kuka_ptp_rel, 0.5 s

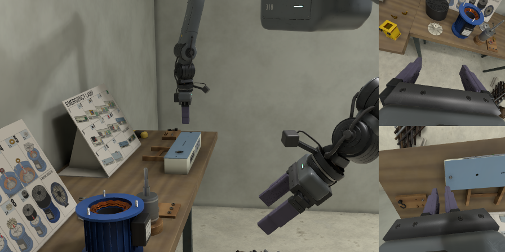R joints -2 98 -78 95 -10 3 121, 100 -639 929, 0 -1 -100, 49 87 0, 18. L joints -8 65 -9 85 -41 14 -135, 466 464 1012, 54 -48 -69, -58 -81 11, 94. Torso joints 629. Base. Camera 974 1170 1383, -43 -87 -23, -90 44 -2

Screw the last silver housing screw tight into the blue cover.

R: PTP_REL {A1 -3.54, A2 -1.23, A3 4.11, A4 -7.87, A5 -1.00, A6 6.67, A7 -47.64}
L: PTP_REL {A1 -0.05, A2 0.00, A3 0.02, A4 0.02, A5 0.02, A6 0.00, A7 0.01}
